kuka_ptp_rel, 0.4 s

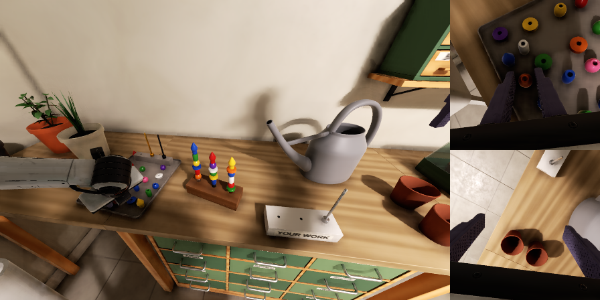R joints 155 55 -125 84 -58 115 -85, 392 -387 327, 0 0 -100, 94 34 0, 128. L joints 111 61 -125 126 -123 93 129, 434 403 22, 29 54 -79, 88 -48 0, 32. Torso joints 306. Base. Head 6 35. Camera 158 9 442, 81 9 -57, 10 -99 0

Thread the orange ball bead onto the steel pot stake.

L: PTP_REL {A1 -0.06, A2 -0.11, A3 -0.08, A4 -0.06, A5 -0.03, A6 -0.02, A7 0.12}
L: GRIP(0.4)
